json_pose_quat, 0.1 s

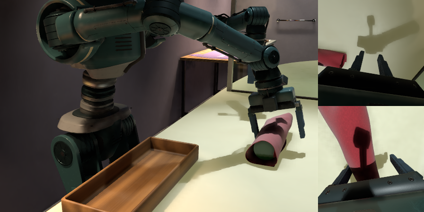R 598 -35 39, 26 0 -96, 96 1 26, 104. L 458 233 132, 1 0 -100, -3 100 0, 39. Base. Camera 720 -952 363, -45 85 -27, 88 47 0
{"right": {"position": [0.598, -0.035, 0.039], "rotation": [0.093, 0.697, 0.704, 0.095], "gripper": 0.104}, "left": {"position": [0.458, 0.233, 0.132], "rotation": [0.002, -0.013, 1.000, -0.002], "gripper": 0.039}, "base": [0.000, 0.000, 0.000]}

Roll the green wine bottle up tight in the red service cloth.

{"right": {"position": [0.613, -0.035, 0.050], "rotation": [0.093, 0.697, 0.704, 0.096]}}
